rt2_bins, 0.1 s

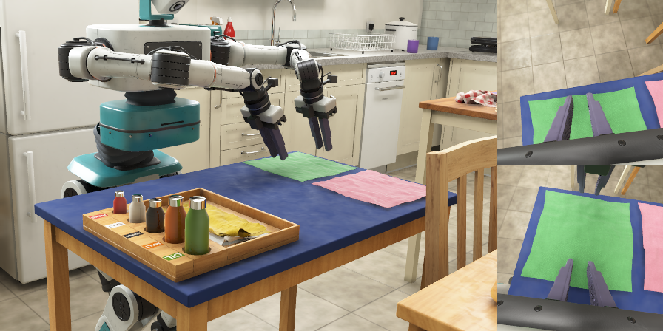R 333 241 53, 4 50 -87, 100 -8 0, 28. L 348 440 52, 3 38 -93, 100 -8 0, 27. Base. Camera 1446 -1079 480, -66 71 -26, 72 69 3

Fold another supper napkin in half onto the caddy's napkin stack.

0 128 128 122 128 128 128 200 128 128 122 128 128 128 201 128 128 128
